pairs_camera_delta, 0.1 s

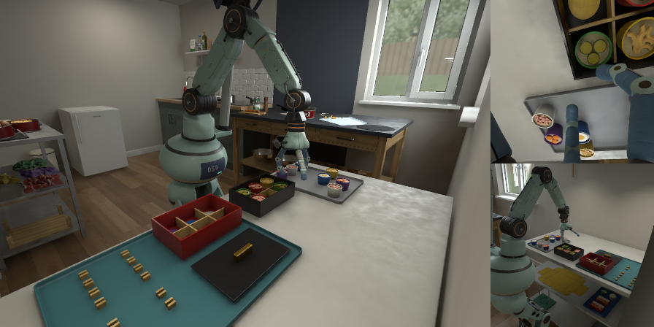R 177 33 857, 1 97 24, -7 -24 97, 113, tips 0 -111 126, 36 21 147, -36 21 147. Base. Camera 1194, 0 -94 -33

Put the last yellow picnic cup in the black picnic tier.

position x=+40 y=-11 z=+30 rotation rx=+0.5 ry=+0.1 rz=-0.3 grip=+1 thumb thumb_x=+0 thumb_y=+0 thumb_z=+0 index index_x=+0 index_y=+0 index_z=+0 middle middle_x=+0 middle_y=+0 middle_z=+0 | base forward=+0 left=+0 turn_left=+0.0
